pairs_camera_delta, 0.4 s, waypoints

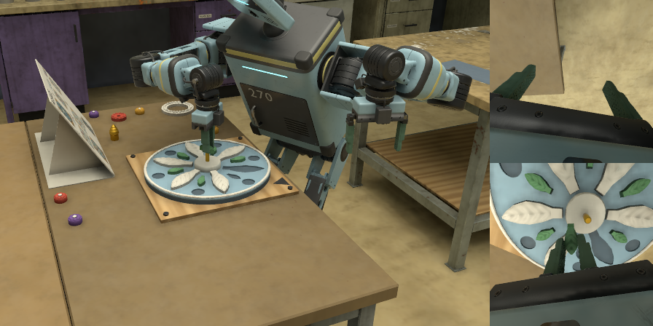R -106 -49 1663, -1 89 46, 37 -43 83, 21. L 309 -40 1382, -1 89 46, 99 -5 11, 110. Base. Camera 835, 1 -89 -46

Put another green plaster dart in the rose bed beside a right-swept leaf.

R: position x=+71 y=+35 z=-4 rotation rx=-0.4 ry=+3.0 rz=+1.3 grip=-5 | L: position x=+0 y=+0 z=+0 | base forward=+0 left=+0 turn_left=+0.0
